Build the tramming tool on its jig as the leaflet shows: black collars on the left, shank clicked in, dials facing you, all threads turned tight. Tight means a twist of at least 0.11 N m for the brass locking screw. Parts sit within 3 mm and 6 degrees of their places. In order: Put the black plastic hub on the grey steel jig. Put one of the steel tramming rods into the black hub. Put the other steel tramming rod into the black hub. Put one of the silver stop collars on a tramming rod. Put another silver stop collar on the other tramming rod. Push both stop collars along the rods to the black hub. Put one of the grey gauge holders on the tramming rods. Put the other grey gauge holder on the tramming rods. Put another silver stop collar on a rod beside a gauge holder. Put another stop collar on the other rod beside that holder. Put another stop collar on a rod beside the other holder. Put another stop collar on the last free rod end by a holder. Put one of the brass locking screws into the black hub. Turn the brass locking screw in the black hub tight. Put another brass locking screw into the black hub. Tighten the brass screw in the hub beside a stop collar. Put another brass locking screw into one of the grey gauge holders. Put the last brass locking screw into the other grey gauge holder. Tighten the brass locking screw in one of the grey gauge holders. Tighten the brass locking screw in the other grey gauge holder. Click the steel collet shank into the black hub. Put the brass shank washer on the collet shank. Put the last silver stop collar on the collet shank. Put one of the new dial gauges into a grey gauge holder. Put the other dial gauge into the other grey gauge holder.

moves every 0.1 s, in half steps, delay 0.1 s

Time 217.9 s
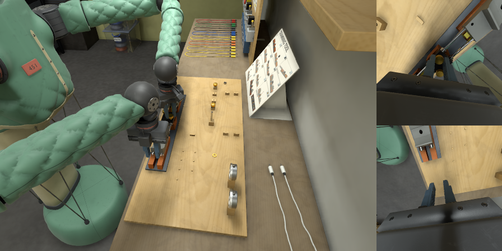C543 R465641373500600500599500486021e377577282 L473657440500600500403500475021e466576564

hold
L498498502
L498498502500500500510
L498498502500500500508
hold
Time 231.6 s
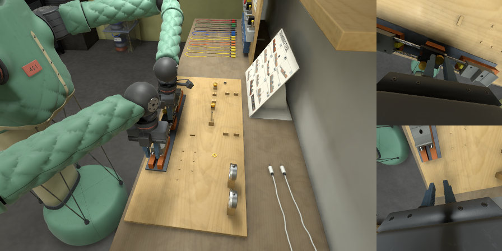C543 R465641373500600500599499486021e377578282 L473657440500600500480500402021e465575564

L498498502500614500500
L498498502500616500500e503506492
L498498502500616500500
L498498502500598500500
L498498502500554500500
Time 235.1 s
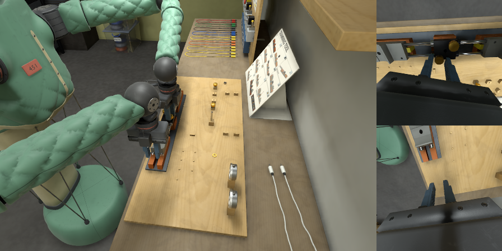C543 R465641373500600500599500486021e377578282 L473657440500600500510500600029e465574564

L498498502500386500500
L498496502500388500500e503502490
L498498502500388500500
L498496502500386500500e503506490
L498498502500384500500e503504490
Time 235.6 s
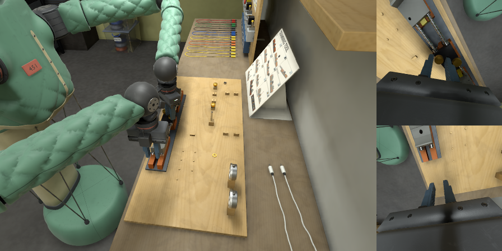C543 R465641373500600500599499486021e377578282 L473657440500600500428500569029e465573563

L498496502500400500483
L498498502500440500500
hold
hold
L498498502498514498500
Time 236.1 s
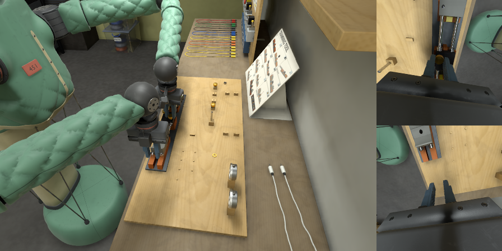C543 R465641373500600500599499486021e377578282 L473657440500600500404499529021e465573563

L498498502498554498500e502504496
L498498502500592500500
L498498502500610500500
L498498502500612500500e503510492
L498498502500614500500
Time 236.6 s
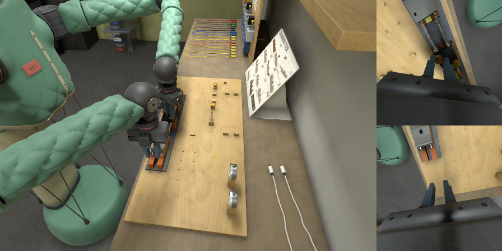C543 R465641373500600500599499486021e377578282 L473657440500600500449500586021e465574564

L498498502500614500500e503506492
L498498502500614500500
L498498502500614500500e503510492
L498498502500612500500
L498498502500614500500e503510492
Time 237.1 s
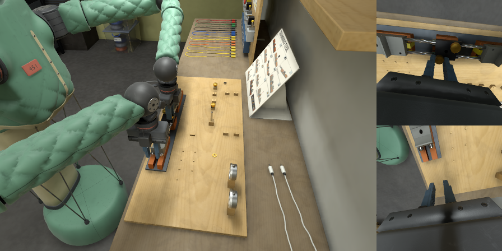C543 R465641373500600500599500486021e377578282 L473657440500600500546500589021e465574564

L498498502500616500500e503508492
L498498502500614500500
L498498502500616500500e503508492
L498498502498614500500
L498498502498614500500e502504496
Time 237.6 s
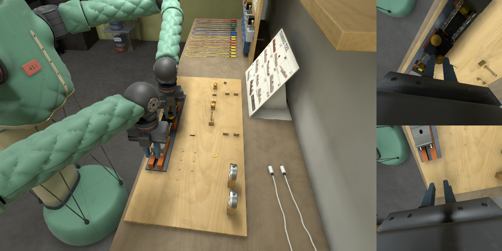C543 R465641373501600500599499486021e377577282 L473657440500600500600500509021e465575564

L498498502500614500500
L498498502500614498500
L498498502500614500500e503510492
L498500502500612500500
L496500502500612498500e503506490
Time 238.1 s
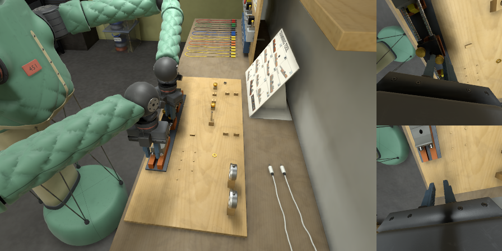C543 R465641373501600500599499486021e377578282 L473657440500600500560500420021e466575564

L498498502500614500500
L498500502500614500500e503510492
L498500502500614500500
L498500502500612500500e503508492
L498500502500612500500
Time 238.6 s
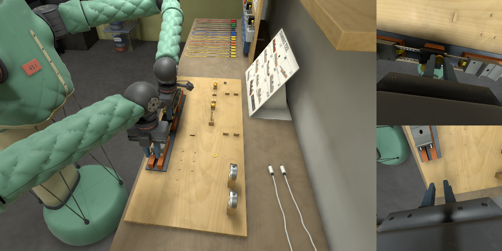C543 R465641373500600500599499486021e377577282 L473657440500600500455500411021e466575564

L498500502500614500500e502504496
L498500502500614500500
L498500502500612500500e503508492
L498500502500586500500
L498500502498542500500
